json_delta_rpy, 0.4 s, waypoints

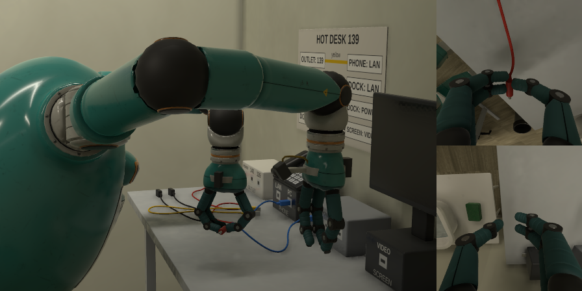R 416 -420 153, -1 1 -100, -2 100 1, 19, tips 0 -18 145, 12 17 147, -12 17 147. L 345 -120 82, -1 -1 -100, 78 -63 0, 4, tips 0 12 128, 12 -9 130, -12 -10 130. Base. Camera -21 -1316 471, 28 95 -17, 96 -28 0

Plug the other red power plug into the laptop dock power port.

{"right": {"position": {"x": -0.1, "y": 1.6, "z": 0.8}, "rotation": {"roll": -0.1, "pitch": 0.0, "yaw": 0.0}, "thumb": {"thumb_x": 0.0, "thumb_y": -0.4, "thumb_z": 0.1}, "index": {"index_x": 0.0, "index_y": 0.2, "index_z": 0.4}, "middle": {"middle_x": 0.0, "middle_y": 0.4, "middle_z": 0.1}}, "left": {"position": {"x": -0.1, "y": 1.4, "z": 0.0}, "rotation": {"roll": -0.1, "pitch": 0.0, "yaw": 0.0}, "grip": 0.00, "thumb": {"thumb_x": 0.0, "thumb_y": -9.9, "thumb_z": -6.4}, "index": {"index_x": 0.0, "index_y": 8.7, "index_z": -4.7}, "middle": {"middle_x": 0.0, "middle_y": 9.4, "middle_z": -5.1}}}
